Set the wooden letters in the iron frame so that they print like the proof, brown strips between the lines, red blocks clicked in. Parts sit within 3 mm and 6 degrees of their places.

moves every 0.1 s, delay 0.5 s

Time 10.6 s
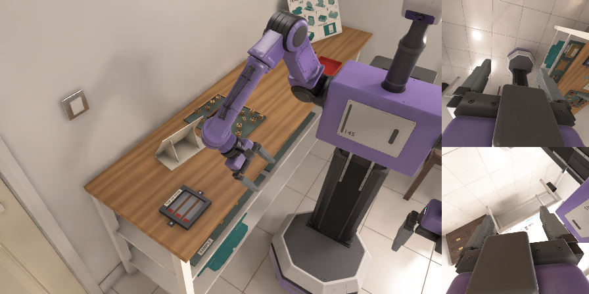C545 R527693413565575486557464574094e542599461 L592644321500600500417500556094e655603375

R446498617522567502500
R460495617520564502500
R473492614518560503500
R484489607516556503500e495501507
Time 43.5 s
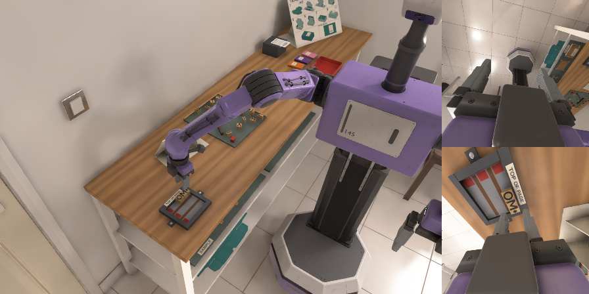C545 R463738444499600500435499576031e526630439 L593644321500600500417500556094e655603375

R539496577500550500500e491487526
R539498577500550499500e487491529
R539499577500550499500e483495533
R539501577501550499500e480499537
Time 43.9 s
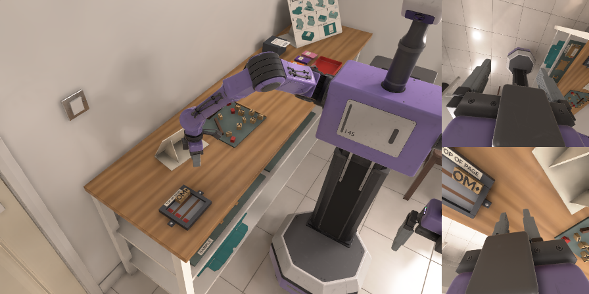C545 R475735469500600500485500599031e528620444 L592644321500600500417500556094e655603375

R539503577501550500500e478502541
R539504577501550500500e477507545
R539506577500550500500e476512549
R538508578500550499500
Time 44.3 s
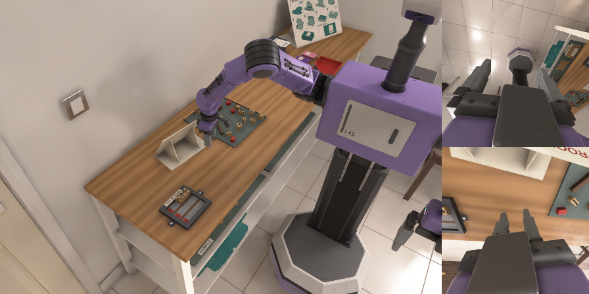C545 R488733495500600499542501591031e526615453 L593644321500600500417500556094e655603375

R538509578501550499500
R538511577501549499500
R537514574501548500500
R534521567501543500500
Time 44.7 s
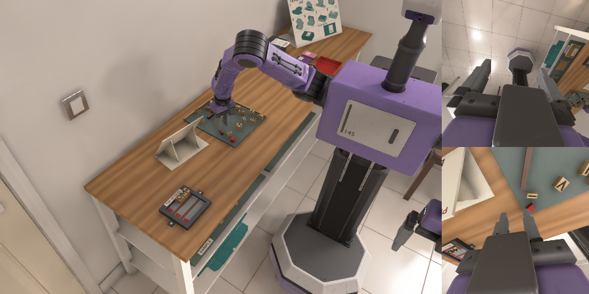C545 R500734521499600499585501552031e518615467 L592644321500600500417500556094e655603375

R528527557501537500500
R520523539501525500500
R511515524501515500500
R504507511501507500500
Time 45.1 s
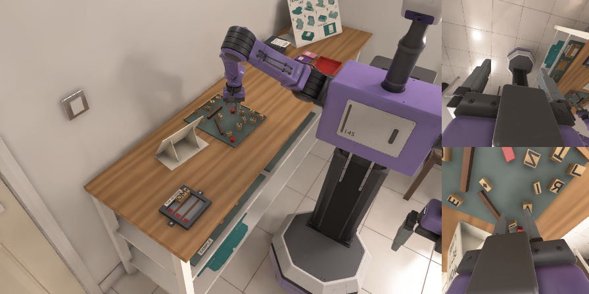C545 R513737546500600499600500496031e511621486 L592644321500600500417500556094e655603375

hold
hold
hold
hold
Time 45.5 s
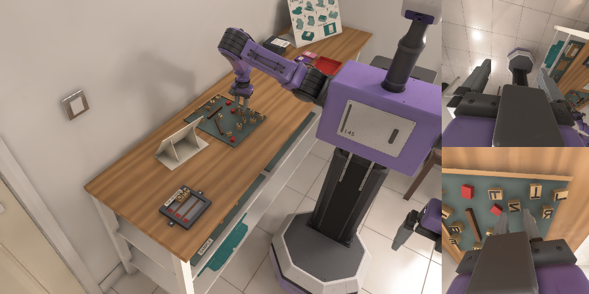C545 R522745564500600499590500457031e509631505 L592643321500600500417500556094e655603375

R500502500
R500506500500499500500
R500512500
R500516500
R501515500
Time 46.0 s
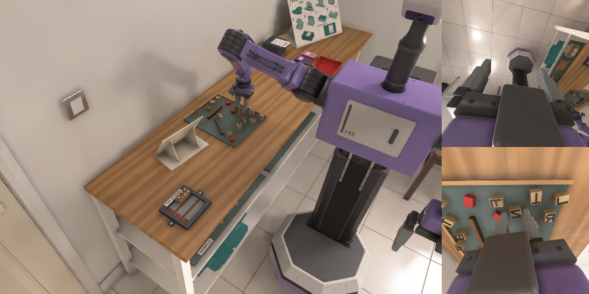C545 R523746566500600500589500454031e508633507 L593644321500600500417500556094e655603375

R500511500
R500506500
hold
hold
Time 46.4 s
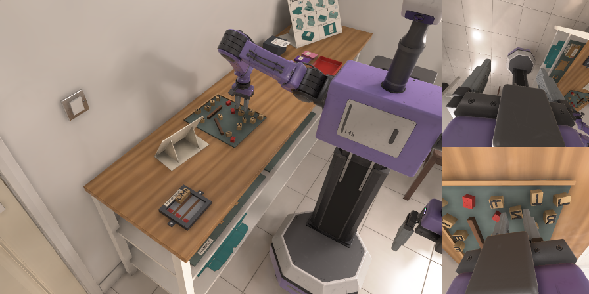C545 R523748566500600500589500454031e508634508 L592644321500600500417500556094e655603375

hold
R500500500500500500487
hold
hold
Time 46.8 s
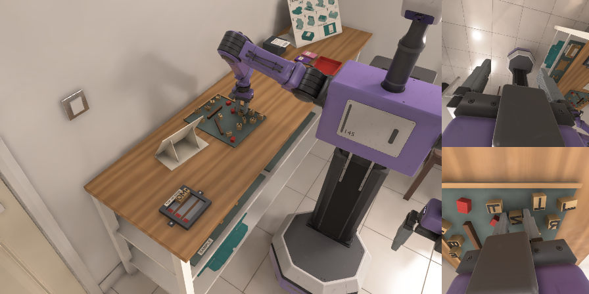C545 R523752566500600500589500454031e508636510 L592643321500600500417500556094e655603375

hold
hold
hold
R501495500
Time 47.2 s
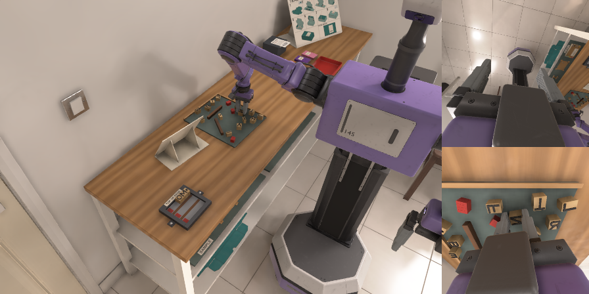C545 R523752566500600500589500454024e508636510 L592643321500600500417500556094e655603375

R500489500e498497492
R500477499500499500500
R498468496500498500500
R494466486500492500500
R488470474500484500500
R480477458500474500500
R472483445500465500500
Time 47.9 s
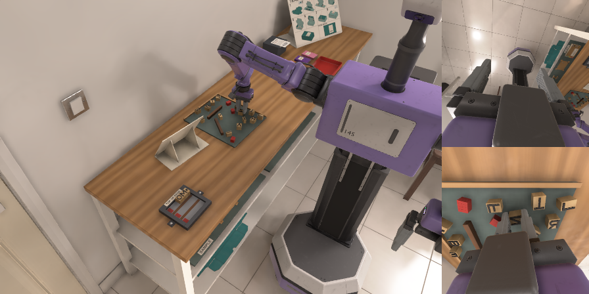C545 R523751566500600500589500454024e508636509 L592643321500600500417500556094e655603375

R467487434500459500500
R465489429500456499500e514477442
R465490427499454499500e517481441
R464491426499454499500e520485444
